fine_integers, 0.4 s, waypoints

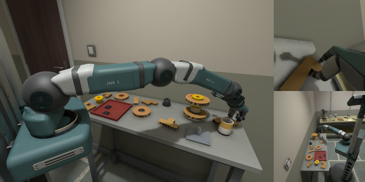R 839 -173 21, 2 4 -100, 96 -29 0, 18, tips 15 23 124, 15 68 125, 6 44 68. Base. Camera 113 -414 439, 45 81 -38, 87 -49 -1
83852,-17338,2115,-25091,-18521,-594,1792,1522,2291,12415,1480,6781,12538,632,4385,6756,0,0,0

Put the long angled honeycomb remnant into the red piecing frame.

82496,-16934,15441,-23904,-20602,1070,332,1537,2867,12320,1539,6225,12434,623,4386,6744,-1,0,-1
